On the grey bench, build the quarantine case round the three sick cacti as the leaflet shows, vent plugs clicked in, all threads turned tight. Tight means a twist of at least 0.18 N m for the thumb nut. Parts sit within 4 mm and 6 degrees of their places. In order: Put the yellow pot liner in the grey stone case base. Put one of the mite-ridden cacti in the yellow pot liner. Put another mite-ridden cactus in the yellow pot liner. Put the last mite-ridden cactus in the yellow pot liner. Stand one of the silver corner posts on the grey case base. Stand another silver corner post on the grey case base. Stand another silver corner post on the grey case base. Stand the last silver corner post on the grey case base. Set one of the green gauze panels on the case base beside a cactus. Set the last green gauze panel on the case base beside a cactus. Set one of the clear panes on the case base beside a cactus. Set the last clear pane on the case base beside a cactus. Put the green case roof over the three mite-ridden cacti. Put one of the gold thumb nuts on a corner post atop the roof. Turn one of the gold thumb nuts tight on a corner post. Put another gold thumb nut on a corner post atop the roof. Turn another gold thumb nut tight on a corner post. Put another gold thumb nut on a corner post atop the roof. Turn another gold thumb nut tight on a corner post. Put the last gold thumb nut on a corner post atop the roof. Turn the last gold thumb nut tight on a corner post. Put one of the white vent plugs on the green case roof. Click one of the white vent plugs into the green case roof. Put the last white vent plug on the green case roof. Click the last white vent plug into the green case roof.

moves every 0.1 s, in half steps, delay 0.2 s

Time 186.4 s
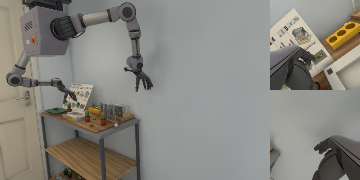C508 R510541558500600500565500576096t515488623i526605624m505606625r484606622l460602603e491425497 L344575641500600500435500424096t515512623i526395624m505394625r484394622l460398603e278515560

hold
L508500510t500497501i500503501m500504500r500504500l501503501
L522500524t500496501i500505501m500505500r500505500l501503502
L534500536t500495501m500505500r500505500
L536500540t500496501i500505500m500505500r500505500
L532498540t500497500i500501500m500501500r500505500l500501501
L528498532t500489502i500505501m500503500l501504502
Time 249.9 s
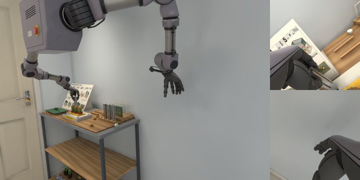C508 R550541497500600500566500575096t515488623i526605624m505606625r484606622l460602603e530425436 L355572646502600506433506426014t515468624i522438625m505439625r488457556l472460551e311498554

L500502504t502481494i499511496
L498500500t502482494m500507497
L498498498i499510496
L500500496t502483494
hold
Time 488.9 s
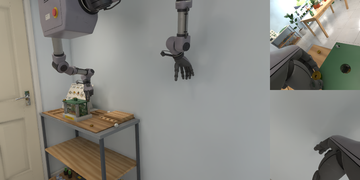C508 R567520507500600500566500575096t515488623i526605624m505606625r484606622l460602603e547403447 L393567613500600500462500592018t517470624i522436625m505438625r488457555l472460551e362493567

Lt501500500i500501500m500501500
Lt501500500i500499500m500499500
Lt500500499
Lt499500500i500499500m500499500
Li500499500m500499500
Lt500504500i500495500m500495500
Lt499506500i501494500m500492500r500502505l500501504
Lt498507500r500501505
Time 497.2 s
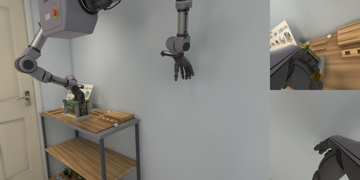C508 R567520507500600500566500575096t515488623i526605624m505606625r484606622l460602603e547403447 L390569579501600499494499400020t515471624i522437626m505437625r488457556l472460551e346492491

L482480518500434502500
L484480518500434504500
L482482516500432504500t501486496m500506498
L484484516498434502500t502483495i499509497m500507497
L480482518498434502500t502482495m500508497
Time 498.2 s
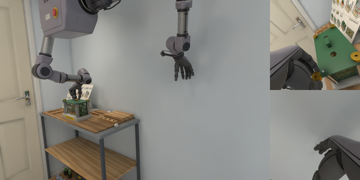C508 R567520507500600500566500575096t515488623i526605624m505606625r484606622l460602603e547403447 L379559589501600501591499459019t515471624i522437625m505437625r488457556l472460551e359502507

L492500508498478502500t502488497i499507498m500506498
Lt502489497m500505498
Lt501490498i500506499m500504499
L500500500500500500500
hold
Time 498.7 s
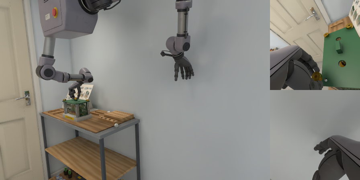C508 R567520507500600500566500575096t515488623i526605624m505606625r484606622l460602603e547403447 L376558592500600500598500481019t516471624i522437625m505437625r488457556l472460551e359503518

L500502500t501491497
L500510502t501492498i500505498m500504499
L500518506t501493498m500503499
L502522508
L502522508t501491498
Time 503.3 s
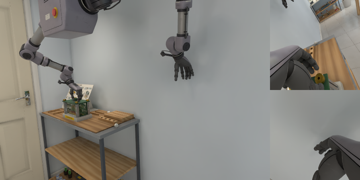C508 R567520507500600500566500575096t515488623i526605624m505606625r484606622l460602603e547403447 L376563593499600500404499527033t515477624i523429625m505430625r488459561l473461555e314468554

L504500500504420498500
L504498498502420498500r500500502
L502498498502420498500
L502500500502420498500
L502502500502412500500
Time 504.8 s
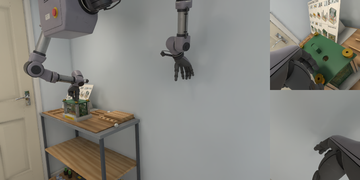C508 R567520507500600500566500575096t515488623i526605624m505606625r484606622l460602603e547403447 L376563594501600500571499430033t515477624i523429625m505429625r489460566l473462559e346498508

L500516500498440502500t500496500m500505500
L498512498498470502500i500505500m500505500
L498506500498488502500t500497500i500505500m500505500
Lt500497500
Li500501500m500501500
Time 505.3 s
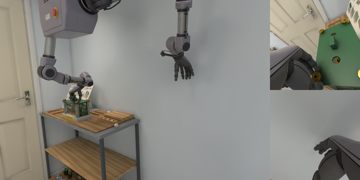C508 R567520507500600500566500575096t515488623i526605624m505606625r484606622l460602603e547403447 L376567594500600500598500480024t515473624i522434625m505434625r489460566l473462559e360504519

L502500500500504500500i500503499m500502499
L502500500500540500500t501486496i499509497m500508497r500500498l500500498
L500498500500584500500t502476491i499515495m500513494r500500497
L500498498500610500500t502475491m500514494l500500497
L500498500502616498500i499514495r500500497
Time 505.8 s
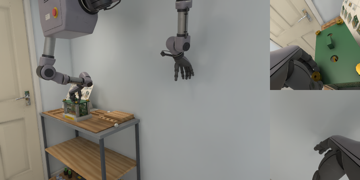C508 R567520508500600500566500575096t515488623i526605624m505606625r484606622l460602603e547403447 L376567594500600499593500463020t515471624i522437625m505436625r489460565l473462558e359503517

L500498500502616498500t502478492i499514496m500513495r500500497l500500498
L500498500500618498500t502479493i499512496m500512495l500500498
L500498498500618498500t502481494i499511497m500510496r500500497l500500498
L500498498500616498500t501483495i499509497m500509497l500500498
L500498498500610498500t501485496i499508498m500508498r500499497l500499498
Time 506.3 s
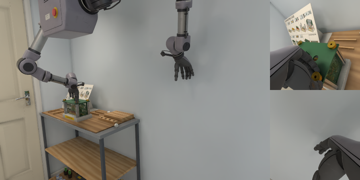C508 R567520507500600500566500575096t515488623i526605624m505606625r484606622l460602603e547403447 L376567594500600499513499401018t515471624i522438625m505437625r489460561l473462555e337493507

L500498498500602498500t501487497m500507498r500499497l500499498
L498498500500592498500t501488497i499507498l500499498
L498498500500584498500t501490497i500506498m500506497r500499498
L498500500500582498500t501491498i500505499m500505498l500499499
L498500500498580500500t500492498r500499499l500499499
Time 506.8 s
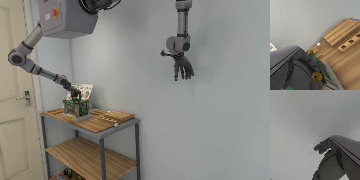C508 R567520507500600500566500575096t515488623i526605624m505606625r484606622l460602603e547403447 L376567593500600500428500430019t515472624i522437626m505437626r488459557l473461552e316478520

L498500500498582502500t500490497i500506498r500499500
L498500500498584500500m500505498
L498498500498592500500
L498498500496604500500t500488497m500506497
L500498500496616500500t500485496i499509498m500508497
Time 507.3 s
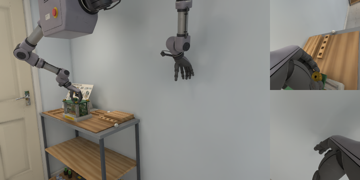C508 R567520507500600500566500575096t515488623i526605624m505606625r484606622l460602603e547403447 L376567593499600501400499497020t516471624i522437625m505437625r488457556l472460551e311468544

L500498500498618500500t501484496
L500500502498618500500t500492498i500504499m500504499
L500500504498618502500t501500500i500499500m500499500
L500496502498580502500t500501500
L500490502498522502500i500499500m500499500
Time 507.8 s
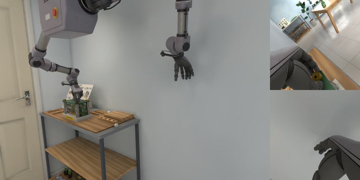C508 R567520507500600500566500575096t515488623i526605624m505606625r484606622l460602603e547403447 L375567593501600501448499585020t516472624i522437626m505437625r488457556l472460551e326482553

L498484500498464502500t499501500m500499500
L500478500498420502500i500498500m500498500
L498482498500398502500t500505500i501495500m500494500r500501501l500500501
L500492498500392500500t500504500i501494500r500502505l500501504
L502498498500392498500r500501505l501502505
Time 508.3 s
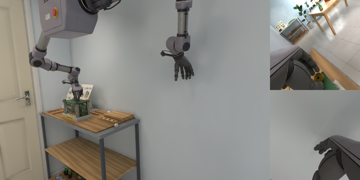C508 R567520507500600500566500575096t515488623i526605624m505606625r484606622l460602603e547403447 L376563594499600500435499576024t516474624i522434626m505435626r488457556l472460551e326481555

L502500500500392498500r500501505l501502506
L500500498500398498500t499500500r500501505
L500500498502410498500r500501505l500500503
L502498498502418498500l500500502
L504498498502420498500
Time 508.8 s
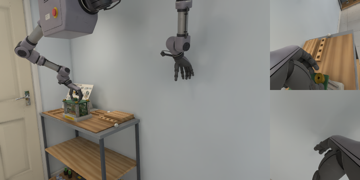C508 R567520507500600500566500575096t515488623i526605624m505606625r484606622l460602603e547403447 L376563593499600499400499493033t515477624i523429626m505429626r489460563l473462558e309464549

L504500500502422498500
L504500500502420500500
L502500500502412500500
L502500500502404500500
L502502500502396500500
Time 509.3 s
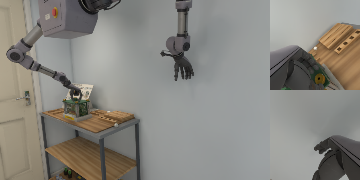C508 R567520507500600500566500575096t515488623i526605624m505606625r484606622l460602603e547403447 L376563594500600499430499428033t515477624i523429626m505429626r489460566l473462559e311473527

L502500502502390502500
L500500502502390502500
L500500502502388502500
L500500502502388502500
L502500502500388502500
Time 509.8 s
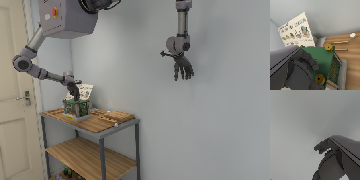C508 R567520507500600500566500575096t515488623i526605624m505606625r484606622l460602603e547403447 L376563594501600499518499402033t515477624i523429626m505429626r489460566l473462559e330489508

L500504500500390502500
L500512500500390502500i500503499m500501499
L500518500500410502500t500496500i499506499m500505499
L502518500500438502500t500495500m500505500
L500512498498468502500i500504500
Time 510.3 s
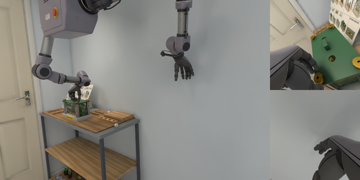C508 R567520507500600500566500575096t515488623i526605624m505606625r484606622l460602603e547403447 L376565594501600501592499460032t515477624i523430625m505430625r489460566l473462559e355502513

L500506500498488502500t500496500i500501500m500504500
Lt500496500i500499500m500500499
Lt500499500i500501500m500501500
Lt502487496i499507498m500507497r500500498l500500499
L500500500500534500500t503476491i499513496m500514495r500500497l500500497
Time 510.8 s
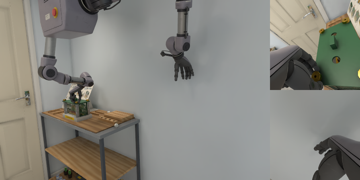C508 R567520507500600500566500575096t515488623i526605624m505606625r484606622l460602603e547403447 L376567594500600500598500481023t515472624i522434625m505434625r489460566l473462559e361504519

L500498500500580498500t503471488i499515495m500516493
L498498498500606498500r500500497
L498498500500616500500t502474490r500500497l500500498
L498498500502618500500t501475490i499513496m500514494l500500498
L500498500502616498500t501476491i499512497m500513495r500500497l500500498
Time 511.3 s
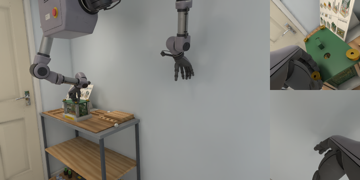C508 R568520507500600500566500575096t515488623i526605624m505606625r484606622l460602603e547403447 L376567594500600499572499430018t516469624i522436625m505436625r489460562l473462556e353501511

L500498500500616498500t501477491i499510497m500512495l500499498
L498498500500618498500t501480493i499509497m500511496r500499497l500499498
L498498500500610498500t501482494i499508498m500510497l500499498
L498498500500600498500t500483495i500507498m500509497r500499498l500499498
L500498500500596498500t500484495r500499498
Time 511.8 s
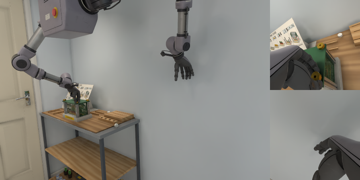C508 R567520507500600500566500575096t515488623i526605624m505606625r484606622l460602603e547403447 L376567593499600499475499403019t515470624i522437625m505436625r488459558l473462553e327487510

L500498500500586498500t500485495i500507498m500508497l500499499
L498498502500582498500i500506498r500499499l500499499
L498500502500582500500
L500500502498584500500t500484495
L500498502498582500500t500482494i499508498m500509496
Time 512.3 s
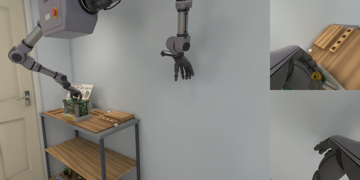C508 R567520507500600500566500575096t515488623i526605624m505606625r484606622l460602603e547403447 L376567593500600500412500452019t515470624i522437625m505436625r488458556l472460551e312474528

L500498502498590500500t501480494m500510496
L500498502498604500500t501480493i499509497
L500498502496616498500
L502498502496618498500
L502498502498618500500t500490497i500504499m500505498
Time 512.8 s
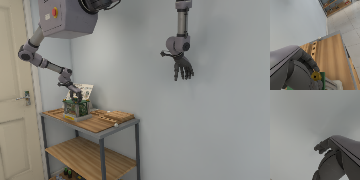C508 R567520507500600500566500575096t515488623i526605624m505606625r484606622l460602603e547403447 L375567593499600501406499533019t515470624i522437625m505436625r488457556l472460551e314470549

L502500502498616500500t500499500i500500501m500501500
L504496504498584502500t500501500i500499500m500499500
L504490502498528502500i500499500
L500484500500472502500t499500500m500499500
L498478500500426502500i500499500m500498500
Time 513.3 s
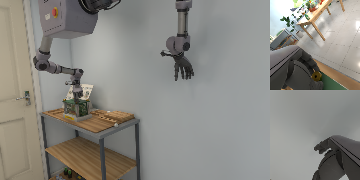C508 R567520507500600500566500575096t515488623i526605624m505606625r484606622l460602603e547403447 L376567594501600500467500594023t516473624i522435625m505435625r488457556l472460551e334487554

L498482498500400500500t500504500i500496500m500495500
L500490498500390498500i500495500m500495500r500502505l500501504
L502498498500390498500r500503506l501503505
L502500498500388500500r500503507l501502506
L500500500500396498500i500499500r500501506l500501505
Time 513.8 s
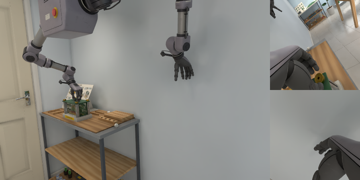C508 R567520507500600500566500575096t515488623i526605624m505606625r484606622l460602603e547403447 L376563594499600500411499546031t515476624i522431625m505430625r488459558l472461553e317472554

L502500498502406498500
L504498498502416498500r500499503l500500502
L504498498502420498500l500500501
L502498500502418498500
L504500500502416498500
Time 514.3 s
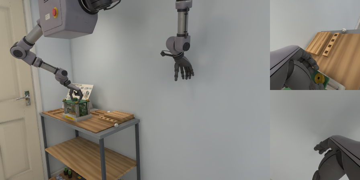C508 R567520507500600500566500575096t515488623i526605624m505606625r484606622l460602603e547403447 L376563593499600499407499463033t515477624i523429625m505429625r489460566l473462559e308466541

L504502500502408500500
L502502500502402502500
L502500502502398502500
L500500504502392500500
L502500502502390500500
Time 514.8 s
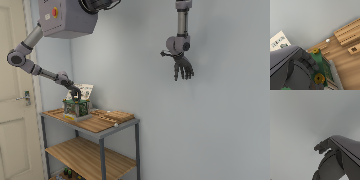C508 R567520507500600500566500575096t515488623i526605624m505606625r484606622l460602603e547403447 L376563593500600499464499407033t515477624i523429625m505429625r489460566l473462559e318480516

L502500502502388502500
L502498502502390502500
L500500502500390502500
L500506500500388502500
L500514500500394502500t500499500i500501500m500501500
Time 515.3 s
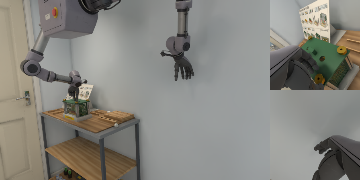C508 R567520507500600500566500575096t515488623i526605624m505606625r484606622l460602603e547403447 L376563594501600500558499419033t515477624i523429625m505429625r489460566l473462559e342496507

L500518500500414504500t500496500i500504500m500505500
L500516500498444504500
L500512500498472502500t500496500i500505500m500505500
L500504500t500496500i500505500m500505500
L500500500500498500500m500501500
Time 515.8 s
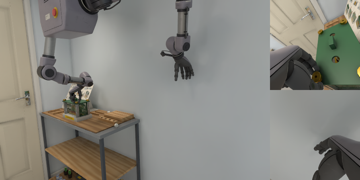C508 R567520507500600500566500575096t515488623i526605624m505606625r484606622l460602603e547403447 L376567594500600500598500479025t515474624i522433625m505434625r489460566l473462559e360503518

Lt500497499i500501499m500502499
Lt501484495i499507497m500508496r500500498l500500498
L500500500500506500500t503474490i499512495m500513494r500500497
L500500500500542500500t503472490i499514496m500514494l500500497
L500498500500586500500t504472489i499514496m500515494r500500497
